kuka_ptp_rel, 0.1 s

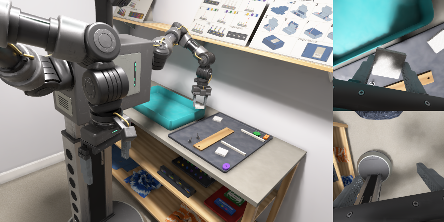R joints 135 38 -120 128 -68 27 169, 421 -260 348, 0 0 -100, 13 -99 0, 110. L joints 69 121 -98 118 -61 -3 43, 113 640 136, 0 0 -100, 68 74 1, 55. Torso joints 790. Base. Camera 805 -529 733, -56 70 -44, 75 66 9

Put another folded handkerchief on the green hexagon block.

R: PTP_REL {A1 0.31, A2 -0.03, A3 0.08, A4 -0.18, A5 -0.13, A6 0.43, A7 -0.15}
L: PTP_REL {A1 -0.48, A2 3.69, A3 -0.66, A4 0.97, A5 0.91, A6 0.69, A7 -1.29}
L: GRIP(48.9)
SET_torso({t1 -2.6})
